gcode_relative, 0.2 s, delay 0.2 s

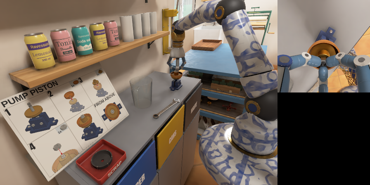R 520 -248 115, 2 0 -100, -100 -6 -2, 11, tips 0 -14 132, 12 6 132, -12 6 132. Base. Camera 62 588 485, 61 -64 -48, -75 -66 -8

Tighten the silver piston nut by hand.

G91 G1 X0.0 Y0.0 Z0.0 A0.0 B0.0 C-0.4 S14.0
M100 (thumb) 0.0 -2.9 1.0
M100 (index) 3.0 1.1 1.1
M100 (middle) -2.9 1.0 1.1
